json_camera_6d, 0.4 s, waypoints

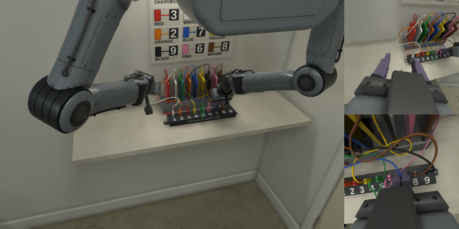R 214 -49 1281, -14 45 88, 96 -14 23, 7. L -87 -95 1056, 6 3 100, 100 5 -6, 60. Base. Camera 1514, 1 -83 -56
{"right": {"position": [0.214, -0.049, 1.281], "rotation": [-0.221, -0.883, 0.413, 0.965, -0.136, 0.225], "gripper": 0.007}, "left": {"position": [-0.087, -0.095, 1.056], "rotation": [0.053, -0.998, 0.031, 0.997, 0.051, -0.057], "gripper": 0.060}, "base": [0.000, 0.000, 0.000]}

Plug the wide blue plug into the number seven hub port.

{"right": {"position": [0.214, -0.041, 1.286], "rotation": [-0.223, -0.881, 0.417, 0.965, -0.138, 0.224], "gripper": 0.000}, "left": {"position": [-0.087, -0.095, 1.056], "rotation": [0.053, -0.998, 0.032, 0.997, 0.051, -0.057], "gripper": 0.060}, "base": [0.000, 0.000, 0.000]}
